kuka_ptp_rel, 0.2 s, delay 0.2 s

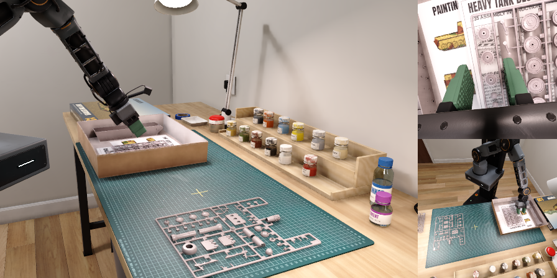R joints -79 49 94 118 -19 90, 219 554 67, 37 38 -85, 71 -70 0, 41. Torso joints 482. Camera 858 -507 400, -33 90 -29, 94 35 1

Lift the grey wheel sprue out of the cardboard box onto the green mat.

PTP_REL {A1 0.02, A2 1.49, A3 -0.53, A4 -2.63, A5 0.40, A6 2.77}
